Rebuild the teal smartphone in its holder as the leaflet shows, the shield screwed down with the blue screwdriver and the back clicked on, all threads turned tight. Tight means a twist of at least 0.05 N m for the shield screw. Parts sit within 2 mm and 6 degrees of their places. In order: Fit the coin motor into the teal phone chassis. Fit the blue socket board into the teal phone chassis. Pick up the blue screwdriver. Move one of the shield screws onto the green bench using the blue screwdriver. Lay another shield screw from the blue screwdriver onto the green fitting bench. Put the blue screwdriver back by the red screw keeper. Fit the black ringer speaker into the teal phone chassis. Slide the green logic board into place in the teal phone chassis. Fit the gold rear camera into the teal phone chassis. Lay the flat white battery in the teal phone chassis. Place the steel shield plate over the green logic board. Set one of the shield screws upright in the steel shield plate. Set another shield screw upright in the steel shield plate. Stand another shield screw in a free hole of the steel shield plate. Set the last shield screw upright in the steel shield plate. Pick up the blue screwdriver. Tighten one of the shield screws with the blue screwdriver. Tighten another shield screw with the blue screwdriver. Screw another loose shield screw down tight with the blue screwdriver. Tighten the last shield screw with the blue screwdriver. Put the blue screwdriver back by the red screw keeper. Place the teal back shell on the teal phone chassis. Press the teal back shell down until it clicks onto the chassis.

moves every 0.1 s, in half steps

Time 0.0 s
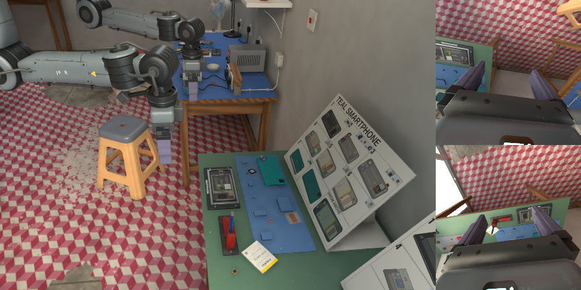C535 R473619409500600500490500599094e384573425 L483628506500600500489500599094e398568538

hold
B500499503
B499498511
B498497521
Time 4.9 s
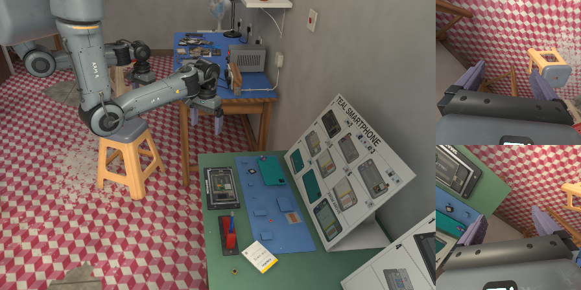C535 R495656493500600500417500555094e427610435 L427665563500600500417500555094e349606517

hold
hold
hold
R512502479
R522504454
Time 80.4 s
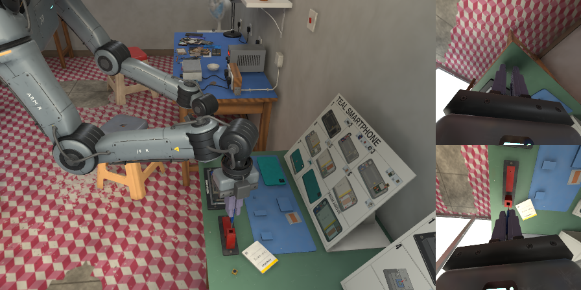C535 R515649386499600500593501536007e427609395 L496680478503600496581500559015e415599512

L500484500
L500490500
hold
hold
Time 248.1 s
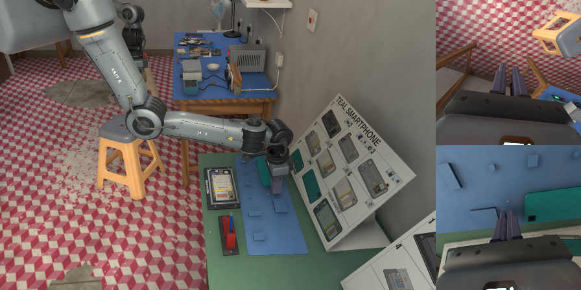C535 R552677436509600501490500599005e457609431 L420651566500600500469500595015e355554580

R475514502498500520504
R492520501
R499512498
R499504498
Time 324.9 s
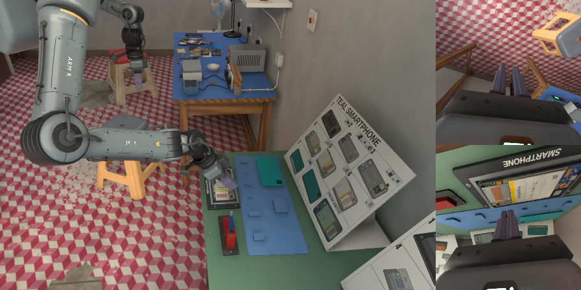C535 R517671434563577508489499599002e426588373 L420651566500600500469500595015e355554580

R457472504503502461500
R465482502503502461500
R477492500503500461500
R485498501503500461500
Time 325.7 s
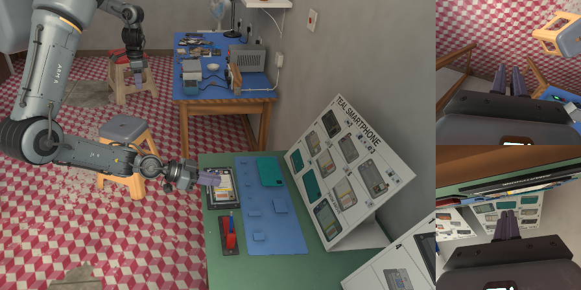C535 R507667435595530510489500599002e409595384 L420651566500600500469500595015e355554580

R494502500502500482500
R498502501
R502510499
R500520500
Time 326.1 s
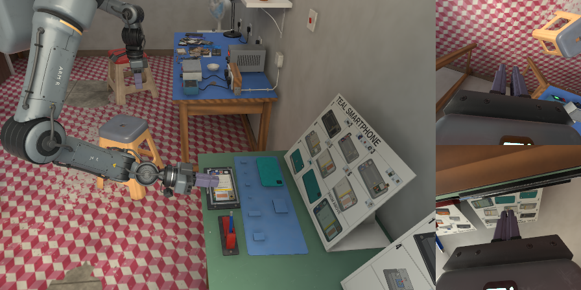C535 R506669435597522510489500599002e408598388 L420651566500600500469500595015e355554580

R500524500
R500522500e511510513
R500516500e510508509
R502510499
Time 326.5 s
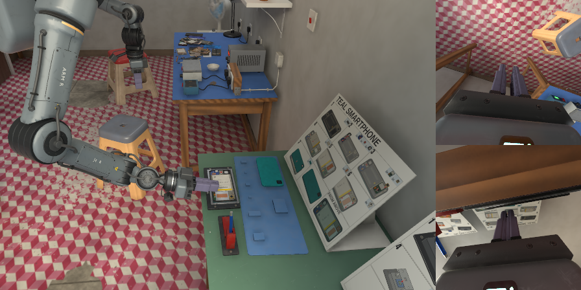C535 R506673435597522510489500599002e410600391 L420651566500600500469500595015e355554580

R500506500500500500500
hold
hold
R500502500
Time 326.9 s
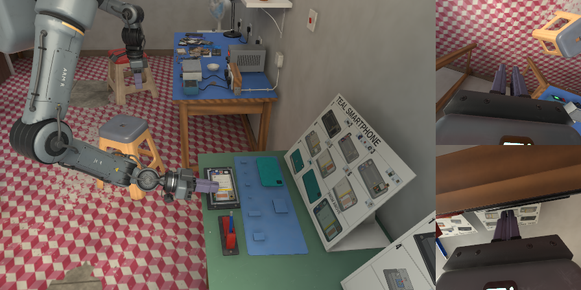C535 R506674435597522510489500599002e410600391 L420651566500600500469500595015e355554580

R500506500
hold
hold
hold
R499502498
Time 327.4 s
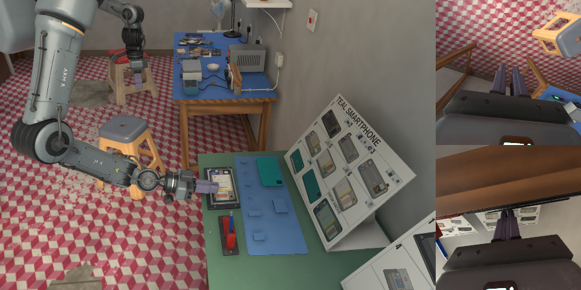C535 R506675435597522510489500599002e410601392 L420651566500600500469500595015e355554580

hold
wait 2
R500502500
hold
hold
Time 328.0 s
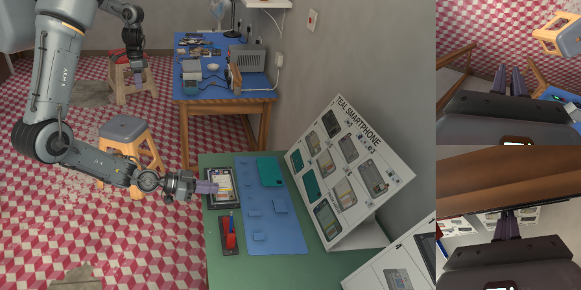C535 R506675435597522510489500599002e410601392 L420651566500600500469500595015e355554580

hold
R500502500
hold
hold
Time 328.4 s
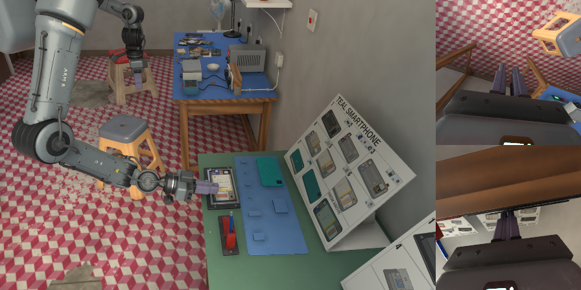C535 R506675435597522510489500599002e410601392 L420651566500600500469500595015e355554580

hold
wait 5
R497498499
R496498499
R496498499
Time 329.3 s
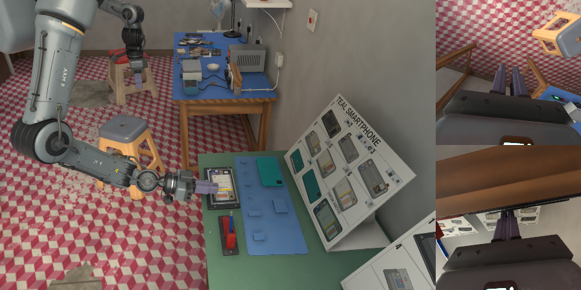C535 R506675435597522510489500599002e409601392 L420651566500600500469500595015e355554580

R496498499
R498498501
hold
hold
R500500500
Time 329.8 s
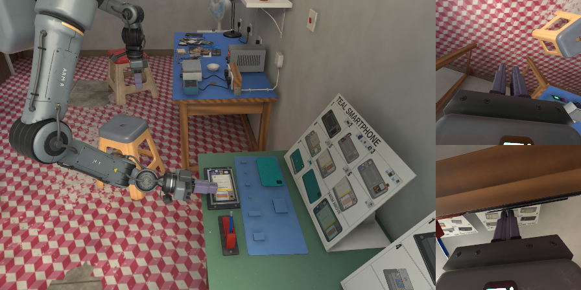C535 R505675435597522510489500599002e409600392 L420651566500600500469500595015e355554580

R500496500
R500482500
R500466500
R504466499500500506500
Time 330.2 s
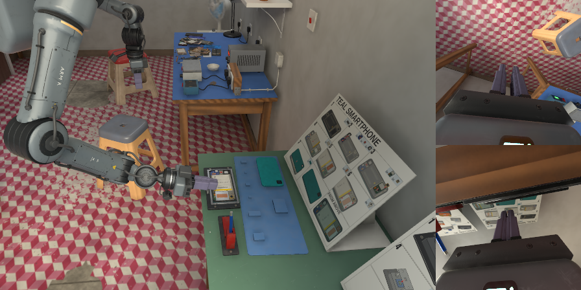C535 R505670435597523510489500599002e408598389 L420651566500600500469500595015e355554580

R508476499500500517500
R511486501498500526500
R513492502496500531500
R513496502495500534500
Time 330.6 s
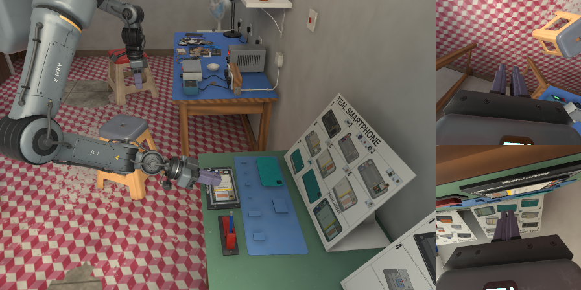C535 R508667435590542509490500599002e410593381 L420651566500600500469500595015e355554580

R511498502497500535500
R511500501497500535500
R515504501497498535500
R527512499497498535500
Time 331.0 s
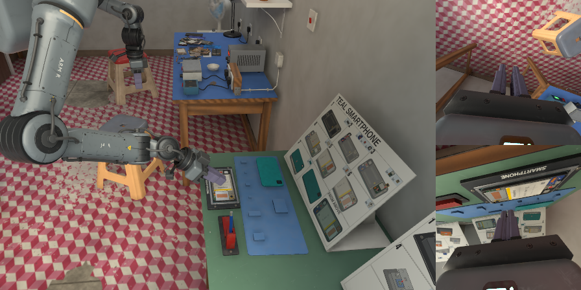C535 R511668435575565509489499599002e417588374 L420651566500600500469500595015e355554580

R539518497495500534500
R545524495495500534500
R544528493497500535500
R538526493498500530500
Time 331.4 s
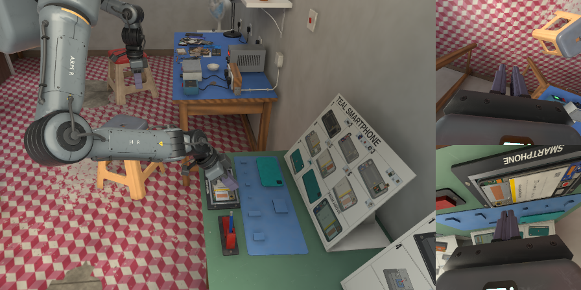C535 R521673434557582506490500599002e429588374 L420651566500600500469500595015e355554580

R530520496498500524500
R515512499498500513500
hold
R497502499
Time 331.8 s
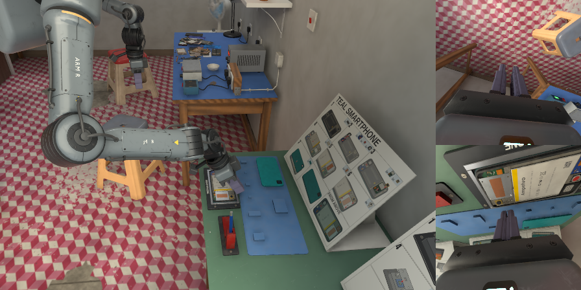C535 R524675433550586505490500600002e434591377 L420651566500600500469500595015e355554580

hold
hold
hold
R482490504502498489500e489484480
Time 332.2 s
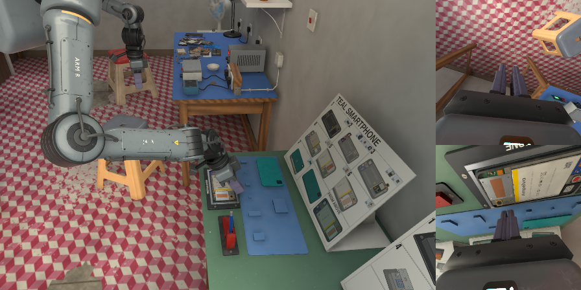C535 R524675433551586506490500599002e434591377 L420651566500600500469500595015e355554580

R465478508502498476500e472470467
R451470506504500467500
R449468507506502462500
R457474504503502461500
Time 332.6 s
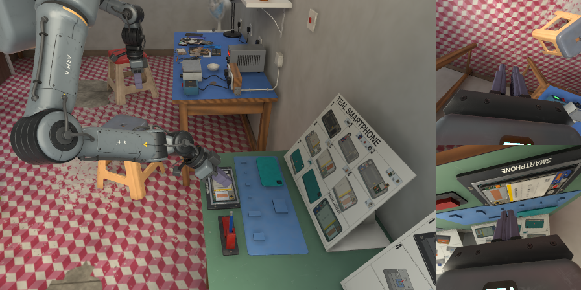C535 R513669435571570508489499599002e425586371 L420651566500600500469500595015e355554580

R465484502503500461500
R477492500503500461500
R485498499503500461500
R490500501504500463500
